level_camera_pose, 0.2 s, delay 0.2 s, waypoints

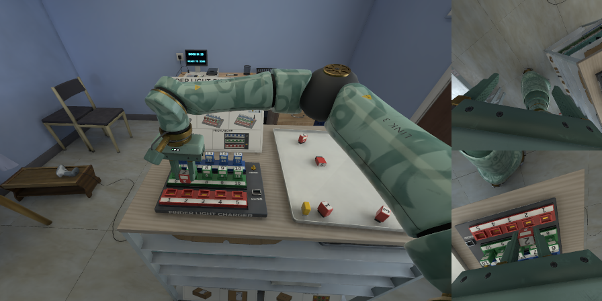R -110 345 324, -1 100 -1, -100 0 8, 29. L -456 238 48, 0 100 -1, 75 0 66, 110. Base. Head -21 39. Camera 469, 0 62 78, 100 0 0
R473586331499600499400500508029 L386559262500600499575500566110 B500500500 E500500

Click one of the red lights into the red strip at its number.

R471587331499600500400499506019
